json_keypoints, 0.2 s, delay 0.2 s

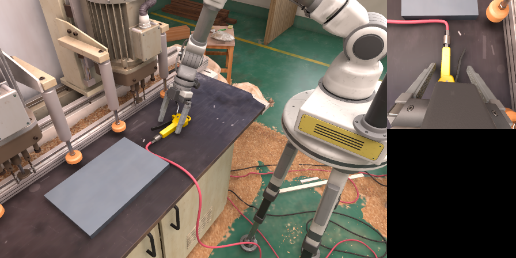R 488 235 20, 6 46 -89, 99 -13 0, 80. Camera -55 821 689, 45 -60 -66, -80 -60 0
{"arm": {"points": [480.7, 180.1, 126.2, 438.7, 241.3, 19.5, 537.6, 228.2, 19.7]}}

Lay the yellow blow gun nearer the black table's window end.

{"arm": {"points": [476.6, 135.6, 127.1, 432.8, 194.4, 19.8, 532.0, 184.1, 20.0]}}
